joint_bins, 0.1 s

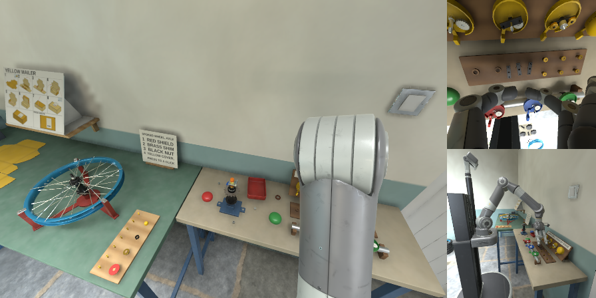R joints -26 27 -49 113 1 57 55, 522 -155 82, -2 -14 -99, -16 -98 14, 13, tips 0 -19 158, 30 125 157, 0 17 160, -30 124 157. Torso joints 653. Base. Camera 24 176 734, 76 17 -62, 22 -98 0

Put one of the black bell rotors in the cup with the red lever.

129 127 134 131 128 119 116 21 128 128 128 128 128 128 128 128 128 128 128 128 128 128 128 128
